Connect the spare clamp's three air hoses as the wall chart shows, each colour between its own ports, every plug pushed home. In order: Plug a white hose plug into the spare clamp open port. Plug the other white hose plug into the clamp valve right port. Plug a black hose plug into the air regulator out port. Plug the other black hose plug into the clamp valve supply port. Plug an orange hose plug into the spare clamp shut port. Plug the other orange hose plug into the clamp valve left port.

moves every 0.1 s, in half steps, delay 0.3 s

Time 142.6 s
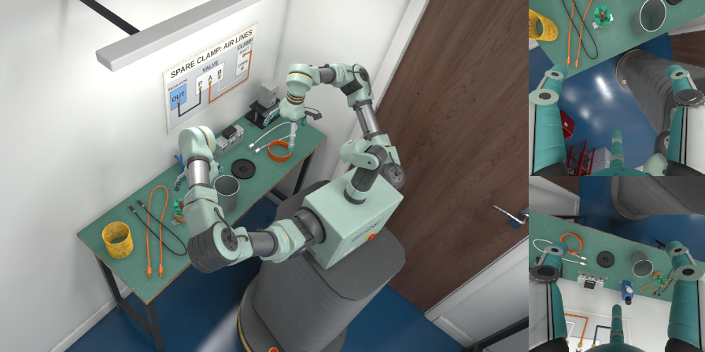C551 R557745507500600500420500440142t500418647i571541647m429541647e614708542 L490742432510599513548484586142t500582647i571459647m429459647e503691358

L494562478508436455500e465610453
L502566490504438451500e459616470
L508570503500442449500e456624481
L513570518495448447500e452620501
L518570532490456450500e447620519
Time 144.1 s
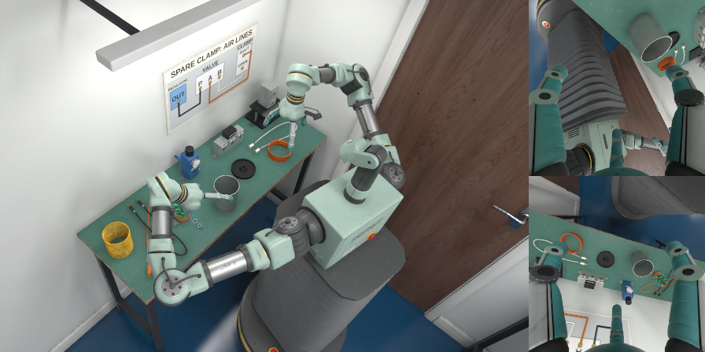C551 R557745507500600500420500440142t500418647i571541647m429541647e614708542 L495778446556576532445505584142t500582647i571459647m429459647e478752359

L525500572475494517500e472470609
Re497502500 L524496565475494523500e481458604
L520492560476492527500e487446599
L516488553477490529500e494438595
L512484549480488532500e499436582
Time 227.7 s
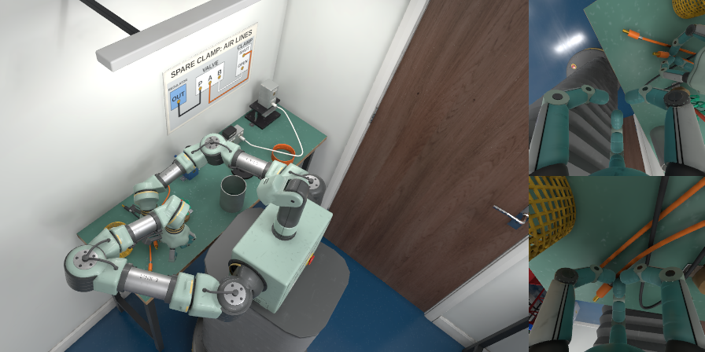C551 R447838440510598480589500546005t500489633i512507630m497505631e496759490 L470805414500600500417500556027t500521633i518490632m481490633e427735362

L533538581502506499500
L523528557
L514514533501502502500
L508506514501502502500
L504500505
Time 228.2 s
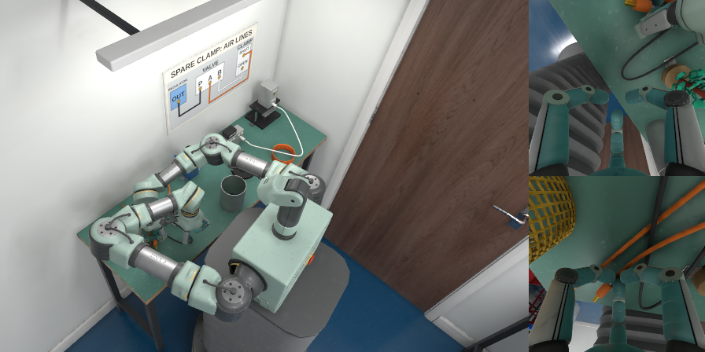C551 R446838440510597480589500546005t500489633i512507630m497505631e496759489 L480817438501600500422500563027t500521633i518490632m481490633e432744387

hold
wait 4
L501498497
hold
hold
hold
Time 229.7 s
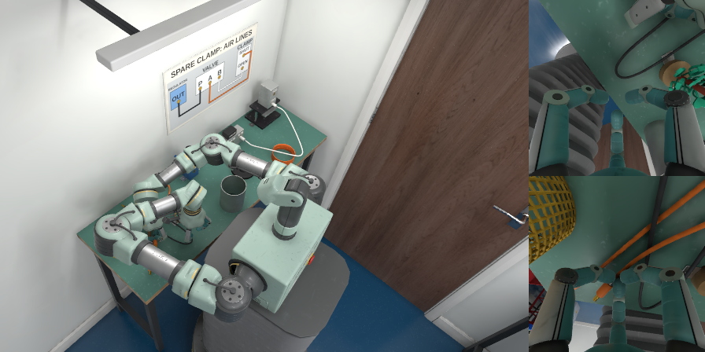C551 R446838440510597480589500546005t500489633i512507630m497505631e496759489 L481819441500600500423500564027t500521633i518490632m481490633e434747391

R498496501 L498582494500500500500
L501564497
L502540499
L502524499
L502510499
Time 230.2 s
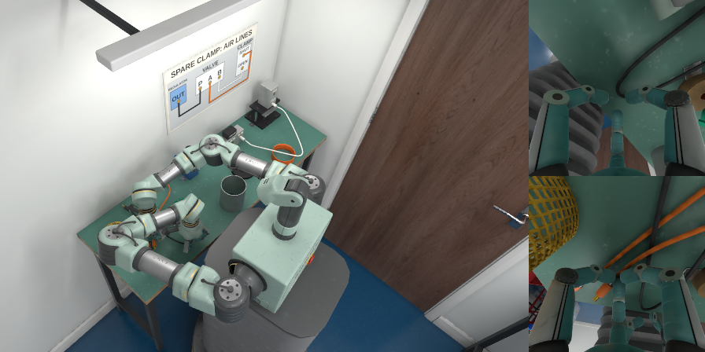C551 R445838440510597480589500546005t500489633i512507630m497505632e496759489 L480839439500600500423500564027t500521633i518490632m481490633e434760390

R502498499
hold
hold
hold
Lt500495500i497502500m504502500
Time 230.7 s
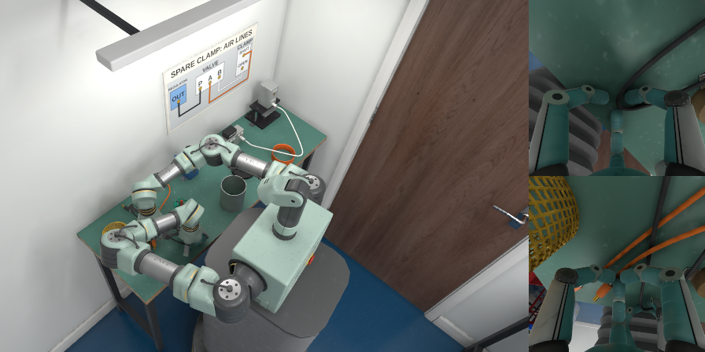C551 R445838440510598480589500546005t500489633i512507630m497505632e496759488 L480844439500600500423500564026t500521633i518490632m482490632e435764390

Li496502500
Lt500495500m504502500
Lt500496500i496502500m504502500
Li496502501m504502501
Lt500497501m504502501
Lt500497501i496502501m504502501
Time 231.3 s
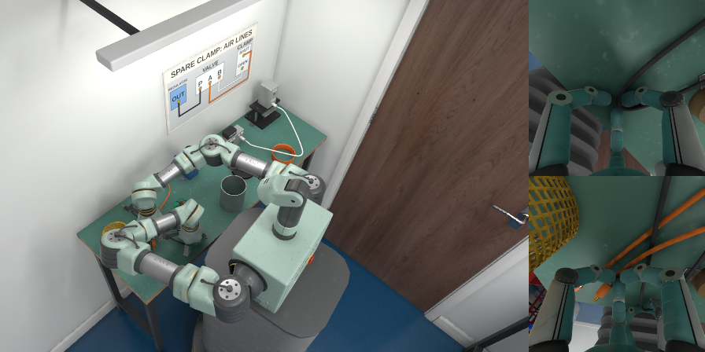C551 R445838440510597480589500546005t500489633i512507630m497505632e496759488 L480844439500600500423500564017t500515632i515492632m486492632e435764390

Lt500496500i496502500m504502500
Lt500496500i496502500m504503500
Lt500495500i496503500m505503500
L501502497t500495500i496503500m501501500
Lt500500499i495503499
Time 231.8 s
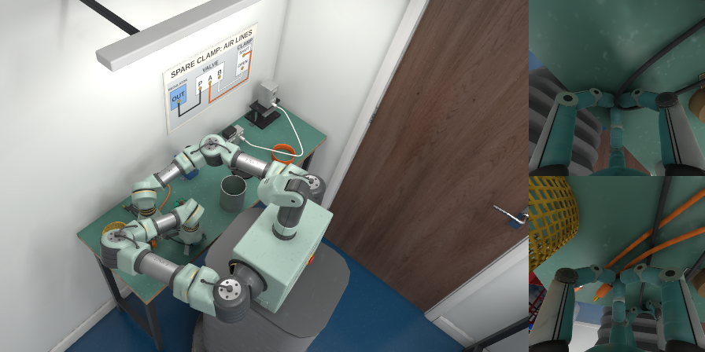C551 R445838440510597480589500546005t500489633i512507630m497505632e496759488 L480844439500600500423500564006t500511633i509495633m490494633e435764390

Lt500498498i497502498m504503498
Lt500494496i493504494m508505494
Lt500491495i490506492m512507492
Lt500491494i490507491m513508491
Li490507492
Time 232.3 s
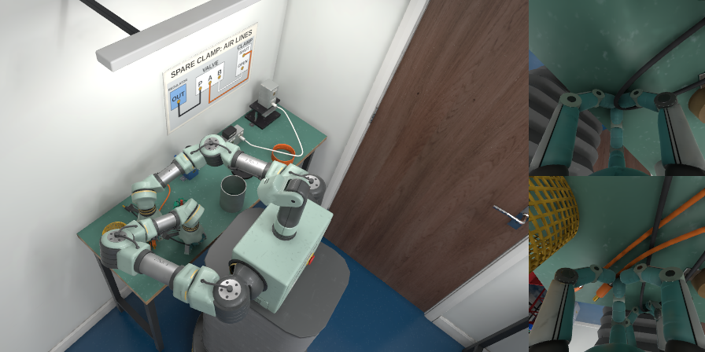C551 R445838440510597480589500546005t500489633i512507630m497505632e496759488 L480844439500600500423500564004t500510633i507496633m490494633e435764390

L501500497
L501498497m512507492
L500494494
L500492489501500502500
L501490480503502503500
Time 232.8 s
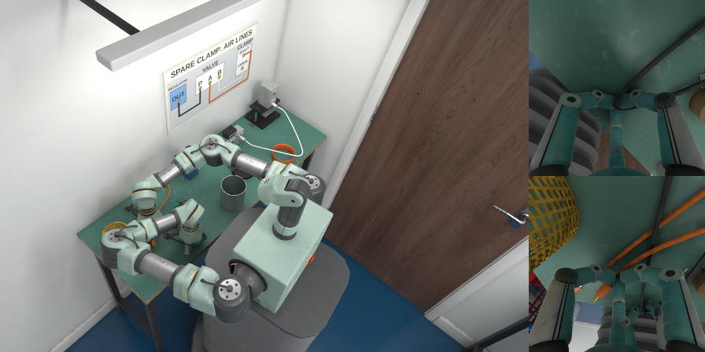C551 R445838440510597480589500546005t500489633i512507630m497505632e496759488 L480844439500600500423500564002t500508632i506495632m491494632e435764390

R504496500500498500500 L503492471504506505500
R510496503500494500500 L502494458505508507500
R515496505503488501500 L504496451507510508500
R525496509503482503500 L501496445507510508500
R532496511507476506500 L503496445507510508500e485486469
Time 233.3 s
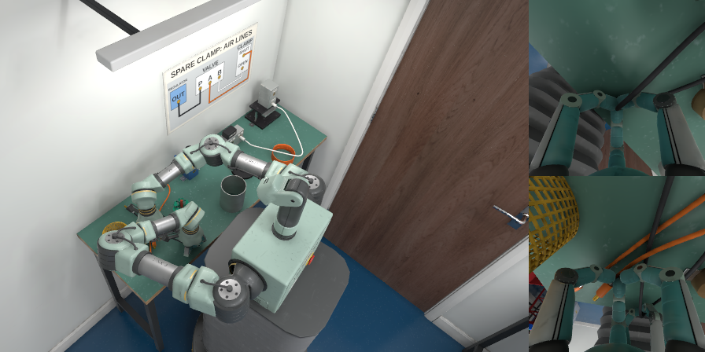C551 R445838441510597480589500546005t500489633i512507630m497505632e496759488 L480843436499600502424498565000t500508632i505497630m492495632e434763388

R538496515507472506500 L502496447507510508500e489488472
R541496516509468507500 L502496452507508508500
R544498517509468505500 L502496462505506507500
R543498515509468507500 L502494473504504505500
R539498510509474507500 L502486484504504505500
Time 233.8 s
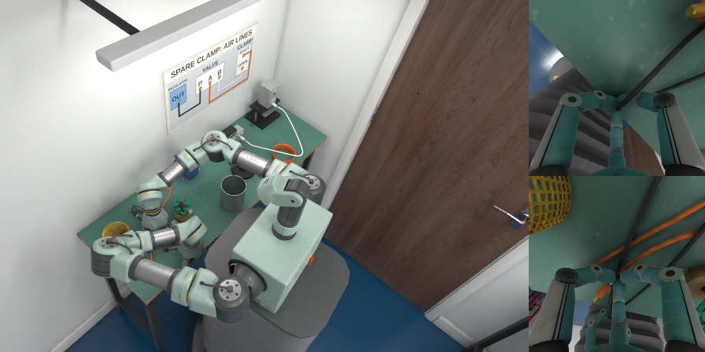C551 R450838443510598485581501559005t500489633i512507630m497505632e497757491 L480843425493599508430490570000t500508632i505497630m492495632e431761382

R533500506510480509500 L501476493504502505500
R526502500510488509500 L501462497505500507500
R520506496510494509500 L500452500507500508500
R515508494510498509500 L500448500507500508500
R512510493507498508500 L502448499507500508500
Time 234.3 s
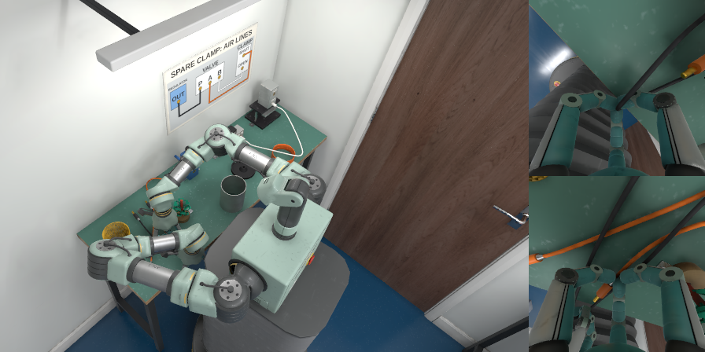C551 R457838445507599493568500573005t500489633i512507630m497505632e500753495 L479841421490599511432485572000t500508632i505497630m492495633e430759379

R510512494505500507500 L501456502507500506500
R509514494504500505500 L503464501504500505500
R507512497 L503478501503500503500
R506508498503500503500 L504488498
Rt500505497i498499499m503494496
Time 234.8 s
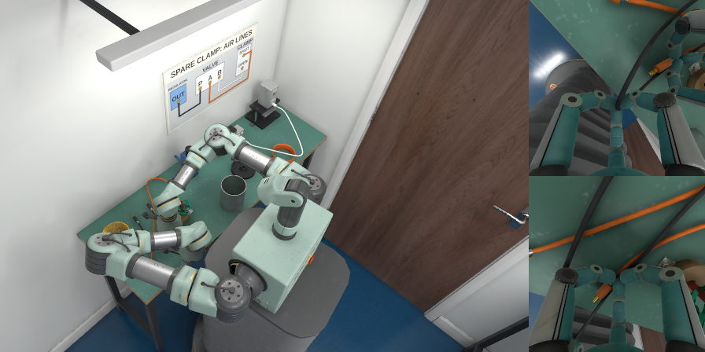C551 R460841445501600499566500575005t500489633i512507630m497505632e500752495 L479831421485597517433477571000t500508632i505497630m493495633e430752380

R502500499501500502500t500506497i497499499m504494496
Rt500507496i496498498m505493495 L502496499
Rt500508495i496498498m507492494
Rt500509495i495497497m508492493
Rt500510494i494497496m509491492
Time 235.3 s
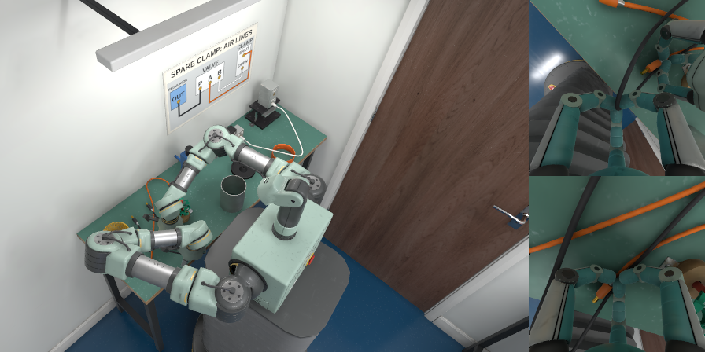C551 R461842444499600501566500575003t500489633i511506630m497505632e499753495 L479829421484597518433476571000t500508632i505497630m493495633e430751381

hold
Rt500508494m508492492
Rt500503496i498499499m501496496
Rt500496499i502501502m492501500
Rt500494500i504502503m489503501
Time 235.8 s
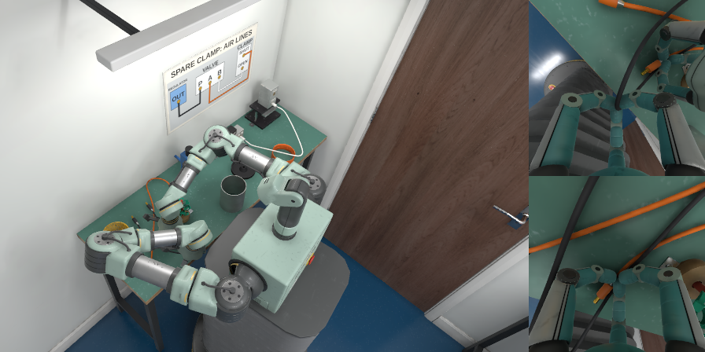C551 R461842444499600501566500575003t500490633i511506630m498506632e499753495 L479829421484597518433476571000t500508632i505497630m493495633e430750381

Rt500494500m488503501
Rm490503501
Rm493502502
Ri501501500
hold
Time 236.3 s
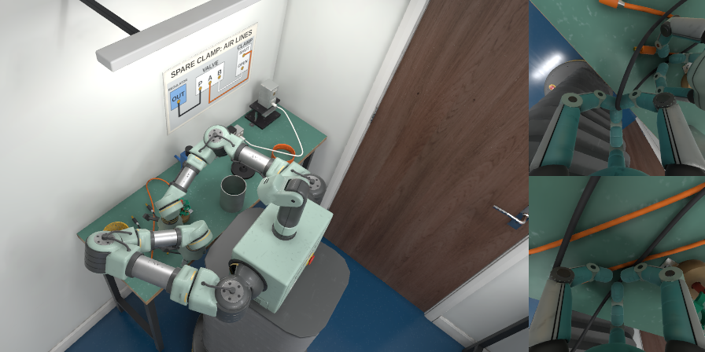C551 R461842444499600501566500575015t500484633i513507632m487508631e499753495 L479829421484597518433476571000t500508632i505497630m493494633e430750381

hold
hold
R504500498m499500501
R504498500t500499500i501501500m498501500
R504494500
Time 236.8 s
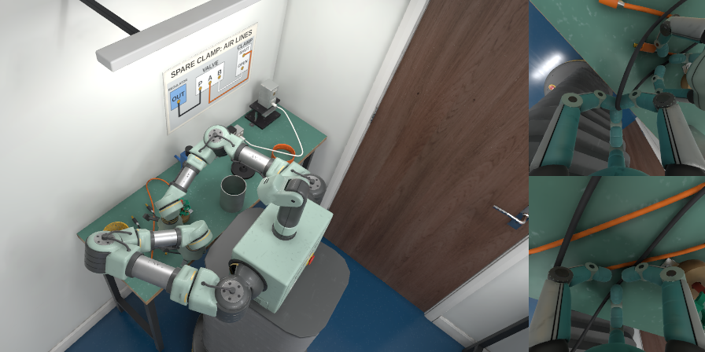C551 R461842444499600501566500575019t500483632i514508632m483509633e499753495 L479829421484597518433476571000t500508632i505497630m493494633e430750380

R503486501497500499500m499501501 L501498497
R501474502497500497500 L498498494498502501500
R498462505496502495500t500497501i503502501m497502501 L494498491
R494450507496502495500t500497500 L491498489497504499500
R493438509497504497500m499501499 L488498486497504499500
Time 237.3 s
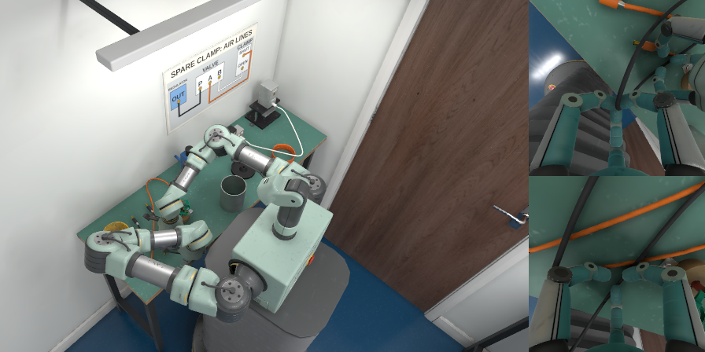C551 R461841444500600500566500575021t500482632i515509632m483510633e500753495 L479829421484597518433476571000t500508631i505497630m493494633e430750380

R489424511497508499500t500499500m501500499 L488498486497506499500
R487416512497512499500 L491498489497506499500
R484414513499516498500 L494498491
R481422516500524500500
R478436520502536499500
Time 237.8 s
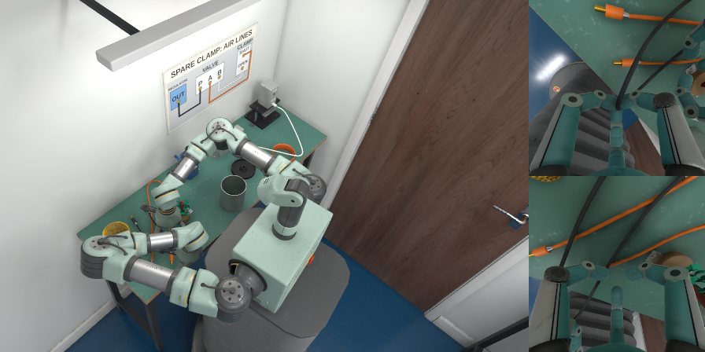C551 R459831446502600498568500573026t500479632i518511633m481511633e501746497 L477829419485598516435478573000t500508631i505497631m493495633e428749376

R472450522502550499500
R469462524502562499500
R467470524503568501500
R468474526503572501500
R468476526503574501500
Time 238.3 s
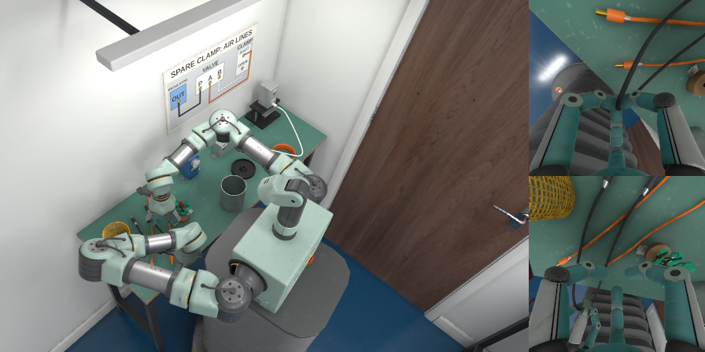C551 R454816450502600497584500554026t500479633i518511633m481511633e502737498 L476829418486598516436479574000t500508631i505497631m493495633e428749374

R466478529503576501500
R466478527503576501500
R466478527503574501500
R468478526503572501500
R470478523503564501500
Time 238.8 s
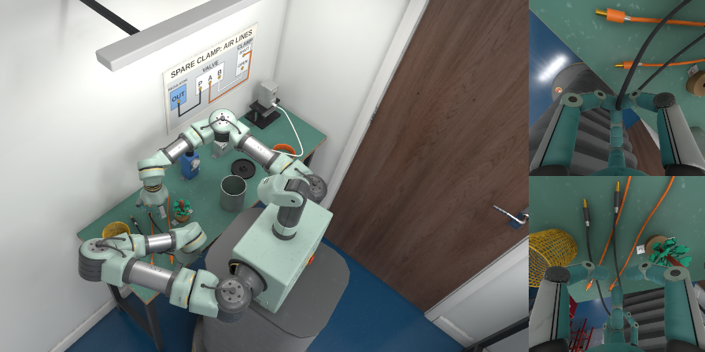C551 R446811456501600499600499504026t500479633i518511633m481511633e502736497 L476829418486598516436479574000t500508631i505497631m493495633e428749374

R477482518500554500500
R484486513500538500500
R493492509500524500500
hold
R501496502
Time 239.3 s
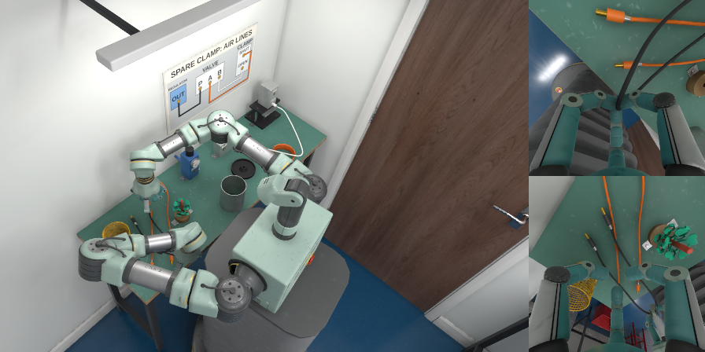C551 R439807460500600499590500457026t500479633i518511633m481511633e500735495 L476829418486598516436479574000t500508631i505497631m493495633e428749374

hold
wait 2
R503496501500504500500 L503506503497496497500
R504494505500510500500 L507514508493492494500
R506492510500518500500 L509530516489486489500e505528513
R508488514501526502500 L510540524488480486500e507536517
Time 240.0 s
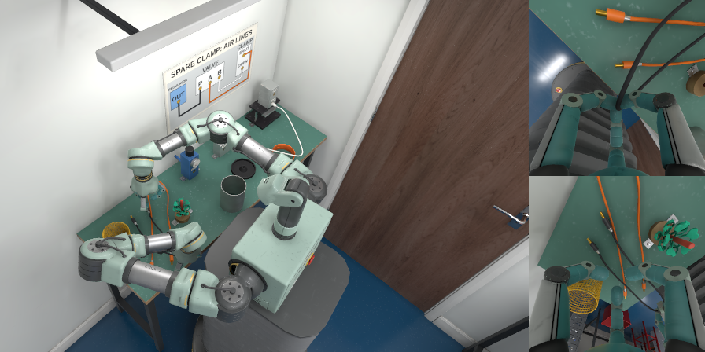C551 R438806461500600500587500451026t500479633i518511633m481511633e500735494 L476829418486598516436479574000t500508631i505497631m493495633e428749374

R508486519501532502500 L505544535485476485500
R508484520500538500500 L500542543485474485500
R509482522500540500500 L493532551488476487500
R509482522500540500500 L488524550492478490500
R509482522500540500500 L488518546495482493500
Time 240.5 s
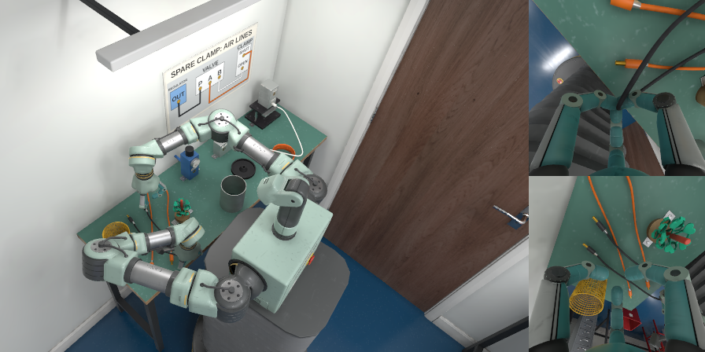C551 R439805463500600500580500440026t500479633i518511633m481511633e501735496 L477836421492599507428489568000t500508631i505497631m493495633e429755377

R509482522500542500500 L491514536496486495500t500493496
R508482520500542500500 L495510524t500497498i496502496m505504495
R509484522500542500500 L498508512499496498500t500506500i505497500m497500498
R509484522500540500500 L500504504t500511501i511494501m491496500
R509484522500540500500 Lt500511502i512493502m491496501
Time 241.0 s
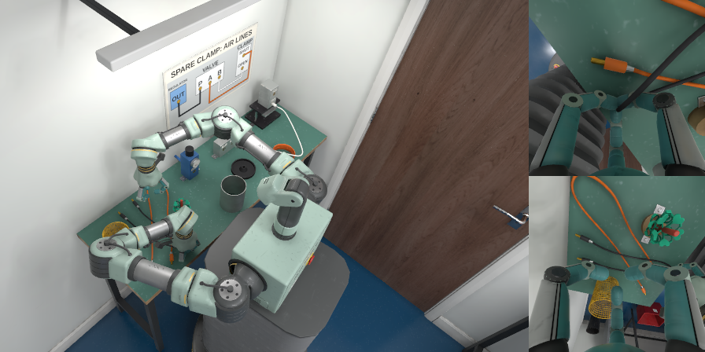C551 R440802468500600500559500419026t500479633i518511633m481511633e504733498 L474842431499600500418499557000t500507631i505497631m493495632e431760381

R508482520500540500500 L500496500t500507501i508496502
R509482522500542500500 L502490499i504498501
R507482523500542500500 L502480499t500502500i503498500m497499500
R507482523500542500500 L500466500500498500500
R508482520500540500500 L494446496500494500500i501499500
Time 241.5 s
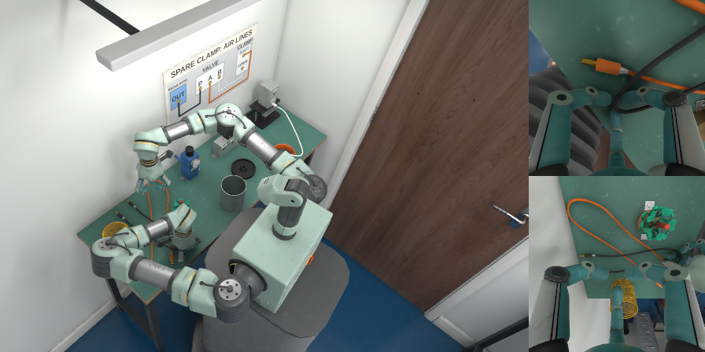C551 R441799473500600500532500405026t500479633i518511633m481511633e506732501 L474843432500600500417500555021t500519633i515491632m484491633e431762382

R508484520500540500500 L484428493500486500500
R508484520500540500500 L469410489500476500500
R508484520500540500500 L456398483500464500500
R508482520500542500500 L444388480500456500500
R509482522500542500500 L437382478500450500500
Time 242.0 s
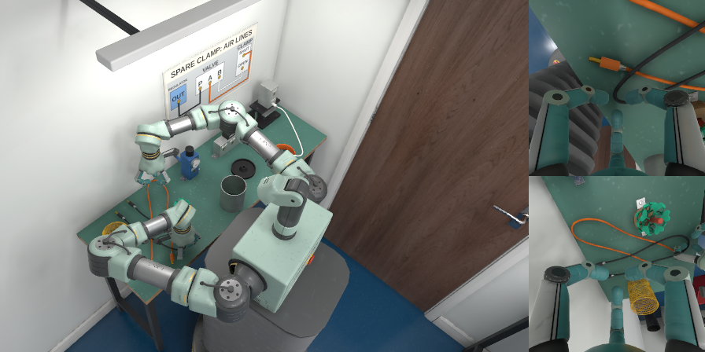C551 R442796478500600500502500400026t500479633i518511633m481511633e508731503 L473835432500600500415500553026t500521632i518489632m482490633e430756381

R509482522500542500500 L432380476500446500500
R509484522500540500500 L428382477500444500500
R508486519500536500500 L420394479498442501500
R507486517500532500500 L410410481498440501500
R505488513500524500500 L394430483498434501500
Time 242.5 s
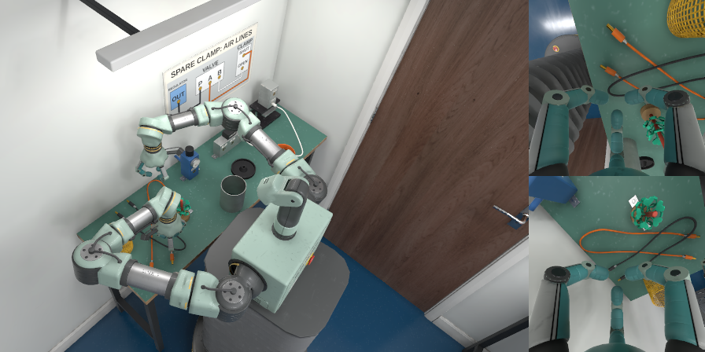C551 R443793482500600500475500403026t500479633i518511633m481511633e511730506 L463815429500600500404500528026t500521633i518489632m482490633e427742368

L384446485500432500500
R504496505500508500500 L383460487500436500500
L394470489500442500500
L421480491500456500500
L448486493499470503500
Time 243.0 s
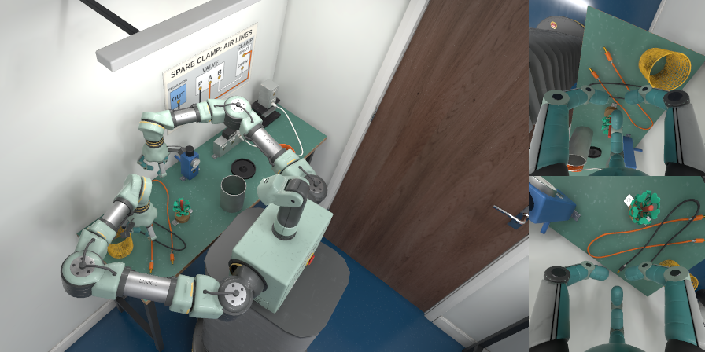C551 R444791486500600500452500412026t500479633i518511633m481511633e512729507 L441795424500600500402500479026t500521633i518489632m482490633e427733355

L472490496499484503500
R504496498
hold
hold
hold
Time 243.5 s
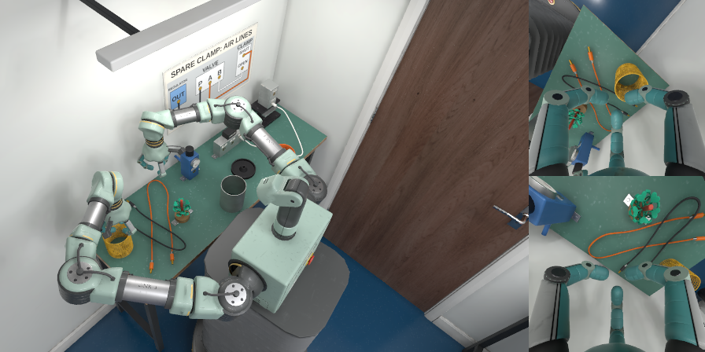C551 R444791487500600500451500413026t500479633i518511633m481511633e512729507 L424791422501600500413500450026t500521633i518489632m482490633e427731352

hold
L504498500
B500503498
B500512492
B500525484
B500537476
B501548470
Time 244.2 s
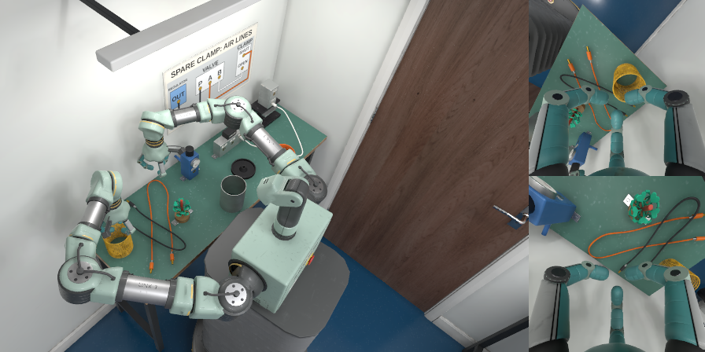C551 R444790486500600500451500413026t500479633i518511633m481511633e512729507 L424790422500600500414500449026t500521632i518489632m482490633e427731352

B501555466
B501559463
B501560462
B501557463
B501551467
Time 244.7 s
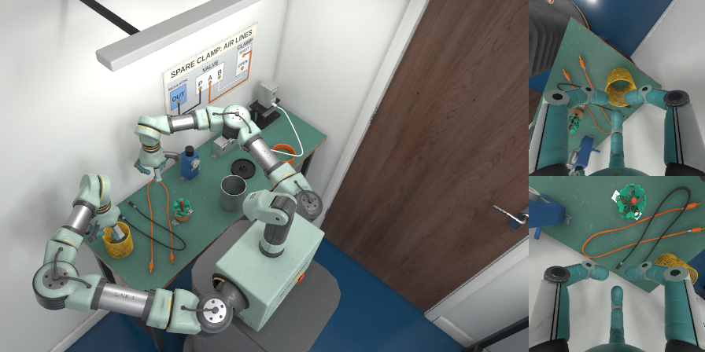C551 R442790479500600500443500418026t500479633i518511633m481511633e511729493 L415790417500600500409500457026t500521633i518489632m482490633e412731346

B501542473
R507498503501500502500 B501532480
B500519488
hold
hold
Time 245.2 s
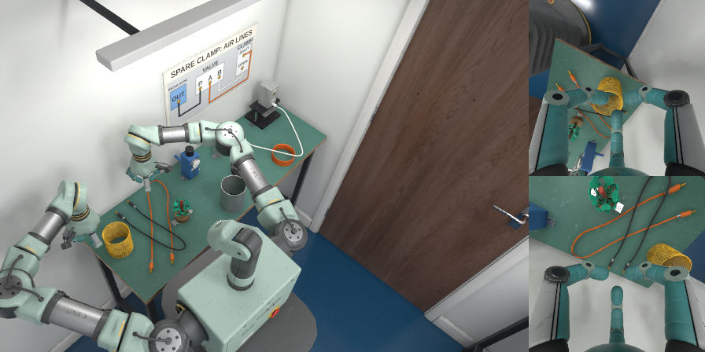C551 R437790469500600500433500426026t500479633i518511633m481511633e508729475 L403791411500600500405500469026t500521632i518489632m482490633e391731342

hold
hold
hold
hold
hold
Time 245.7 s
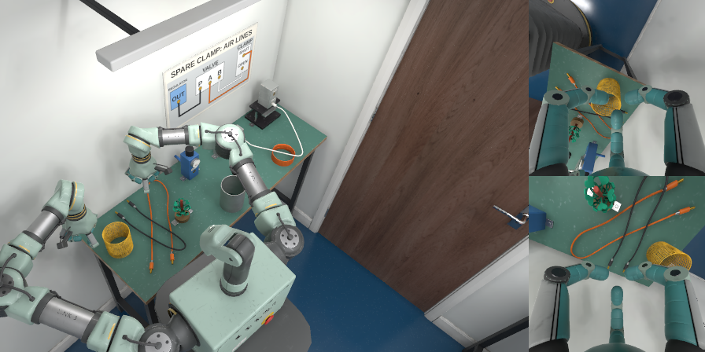C551 R437790469499600500431500427026t500479633i518511633m481511633e508729472 L402790411500600499404500471026t500521632i518489632m482490633e388731342

hold
hold
hold
hold
hold
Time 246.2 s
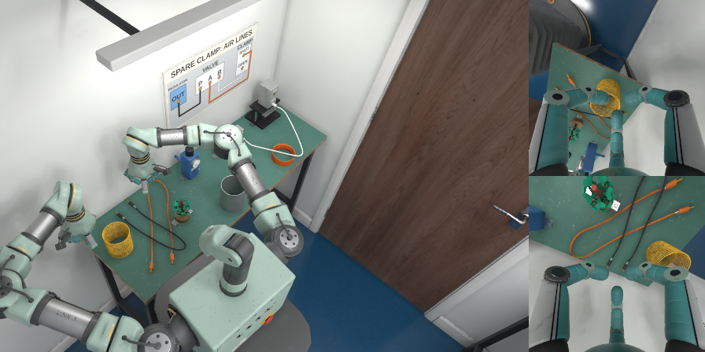C551 R436790468500600500432500427026t500479633i518511633m481511633e507729472 L401790410500600500404500471026t500521633i518489632m482490633e387731341

R504504505 L505504511500494500500
R505510511500498500500 L509512526500488500500
R510522525 L518526551500476500500
R513534535500496500500 L524538577500464500500
R516544545500494500500 L530550597500454500500
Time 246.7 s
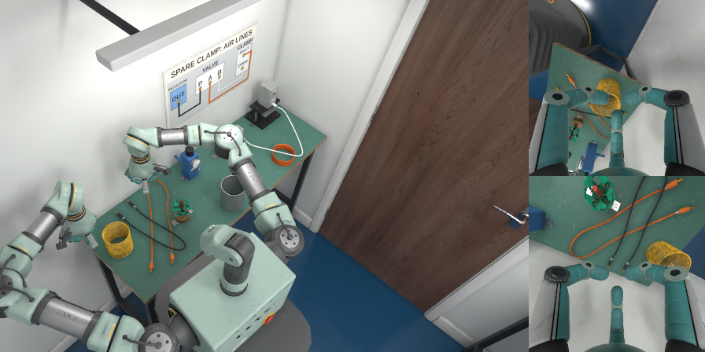C551 R436790468499600500431500427026t500479633i518511633m481511633e507729472 L401791411500600500404500470026t500521633i518489632m482490633e388731342

R516550550500494500500 L534558611501448502500
R517552554500494500500 L536562617501444502500
R517554554500494500500 L536562617501444502500
R517554554500492500500 L536562617501442502500
R516552553 L534562616501444502500
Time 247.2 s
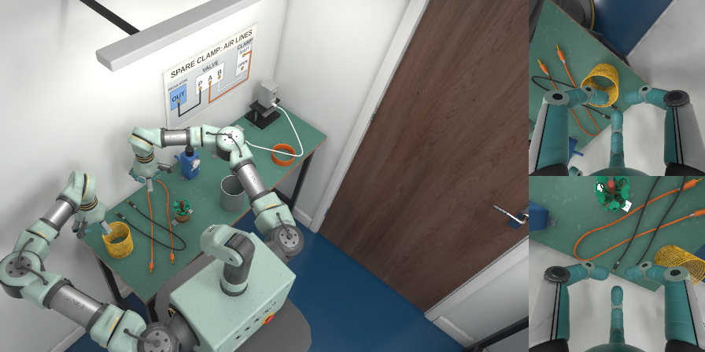C551 R438798476500600500434500425026t500479633i518511633m481511633e509734474 L405799427501600499415500447026t500521632i518489632m482490633e392738358

R514548549500494500500 L531558608503448500500
R513542542 L528550596503454500500
R511532532500496500500 L522536571503464500500
R507520520 L516524545501476502500
R504510509 L508510521
